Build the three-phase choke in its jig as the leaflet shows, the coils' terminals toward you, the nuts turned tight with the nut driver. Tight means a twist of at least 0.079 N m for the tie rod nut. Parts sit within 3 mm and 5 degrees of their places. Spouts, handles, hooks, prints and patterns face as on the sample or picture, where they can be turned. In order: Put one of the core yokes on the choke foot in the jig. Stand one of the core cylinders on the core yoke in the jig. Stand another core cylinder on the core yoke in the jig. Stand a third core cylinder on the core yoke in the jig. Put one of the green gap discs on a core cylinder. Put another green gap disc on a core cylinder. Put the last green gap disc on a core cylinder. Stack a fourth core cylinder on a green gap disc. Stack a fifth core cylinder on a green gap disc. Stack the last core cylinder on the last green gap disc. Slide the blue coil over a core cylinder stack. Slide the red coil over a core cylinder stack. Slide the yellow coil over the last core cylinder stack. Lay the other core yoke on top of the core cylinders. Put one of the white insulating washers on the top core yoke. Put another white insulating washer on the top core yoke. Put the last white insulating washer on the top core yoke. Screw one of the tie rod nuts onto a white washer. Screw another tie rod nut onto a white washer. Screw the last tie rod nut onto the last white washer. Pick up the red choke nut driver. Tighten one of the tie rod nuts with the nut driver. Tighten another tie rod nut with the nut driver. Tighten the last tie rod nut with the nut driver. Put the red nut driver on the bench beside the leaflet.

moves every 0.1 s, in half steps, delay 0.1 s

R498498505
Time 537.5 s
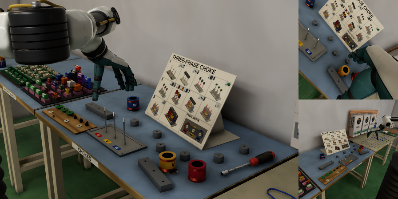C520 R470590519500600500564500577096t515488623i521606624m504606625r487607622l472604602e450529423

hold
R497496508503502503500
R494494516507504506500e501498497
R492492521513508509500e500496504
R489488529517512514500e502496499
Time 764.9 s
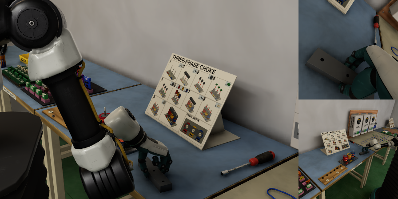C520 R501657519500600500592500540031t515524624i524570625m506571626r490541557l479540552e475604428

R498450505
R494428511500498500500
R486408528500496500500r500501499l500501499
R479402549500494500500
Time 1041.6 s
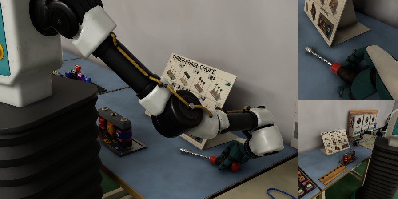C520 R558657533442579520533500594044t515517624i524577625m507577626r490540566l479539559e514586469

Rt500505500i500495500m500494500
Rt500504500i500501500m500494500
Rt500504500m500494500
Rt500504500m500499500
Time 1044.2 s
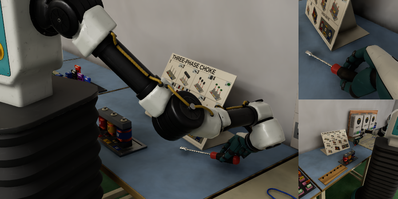C520 R558651533442579520533500594024t515531624i523572625m506570625r490542556l478541551e514585463

R496480502t502525490i499488497m500485494
Rr500501500
hold
hold
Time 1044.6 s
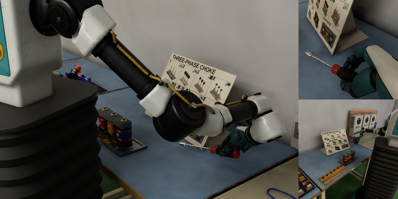C520 R557646533442579520533500594024t515531624i524571625m506569625r490543556l478542551e514584460

R503480501500490491500
R510464502501482482500
R518452505502478475500
R520448506504476474500
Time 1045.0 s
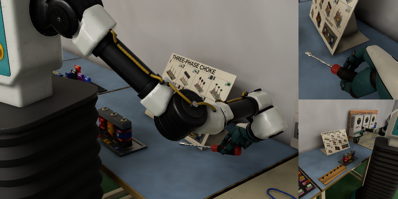C520 R559643533446582517527498596024t515531624i524571625m506569625r490543556l478542551e515583460

R522444505506476475500
R527442505506476475500
R525444506508476474500
R527444505508476474500
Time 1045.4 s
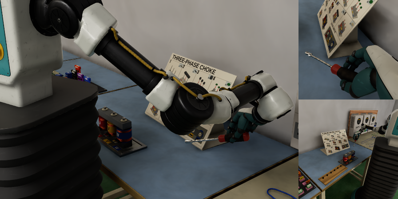C520 R565633534459591512509491599024t515531624i524571625m506569625r490543556l478542551e519579460

R524448504510478474500
R523452503511478475500
R518462501512480477500
R512474501511482482500
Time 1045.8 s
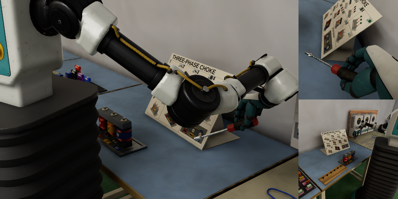C520 R571623535476596513490485598024t515531624i524571625m506569625r490543556l478542551e522575461

R504484500507490490500
hold
hold
R496498502500500500500
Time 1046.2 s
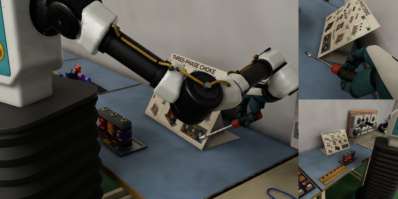C520 R573620535483597516481481596024t515531624i524571625m506569625r490543556l478542551e523573461

hold
hold
B495500506
B486500518
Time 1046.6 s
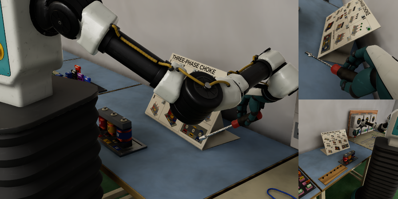C520 R573620536483597516481481596024t515531624i524571625m506569625r490543556l478542551e523573461

B476499531
B467499542
B459498552
B452497562
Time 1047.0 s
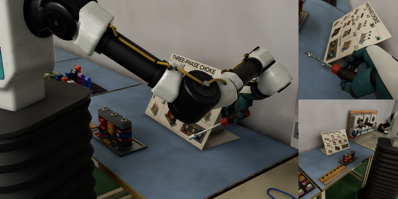C520 R561620543481597513469481593024t515531624i524571625m506569625r490543556l478542551e520573461

B447497568
B443496574
B441496577
B440495579
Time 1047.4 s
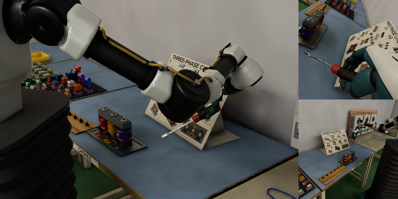C520 R541620550479597510452481586024t515531624i524571625m506569625r490543556l478542551e517573463

B441496576
B444496573
B448497567
B455497559
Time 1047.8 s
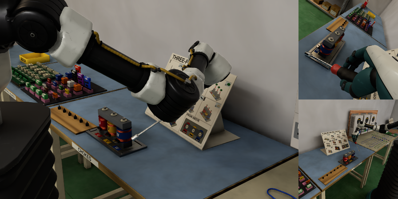C520 R512620554477597504433481571024t515531624i524571625m506569625r490543556l478542551e509573465

B462498550
B469499540
B479500527
B489500515
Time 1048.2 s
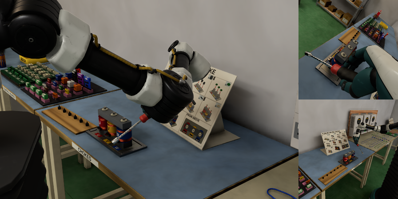C520 R499620553477597502425481563024t515531624i524571625m506569625r490543556l478542551e507574465

hold
hold
R499498503500500500500
hold
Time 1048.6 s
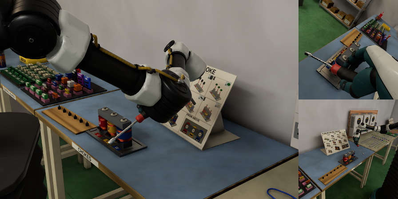C520 R497621554477597501424481562024t515531624i524571625m506569625r490543556l478542551e506574465

hold
hold
hold
hold
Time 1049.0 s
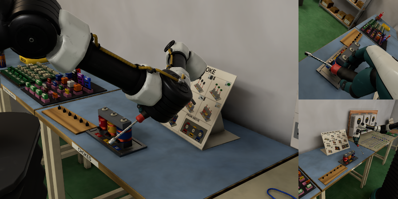C520 R497620554477597501424481562024t515531624i524571625m506569625r490543556l478542551e506573464

R497496499
hold
R497494499501498497500
R491486500503490492500
R484476503506480484500
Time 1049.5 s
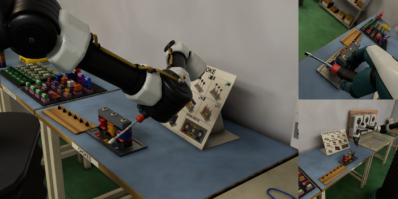C520 R497620554477597501423481562024t515531624i524571625m506569625r490543556l478542551e506573464

R476468504510474478500
R474464505511472475500
R472462506511470475500
R472462506513470476500
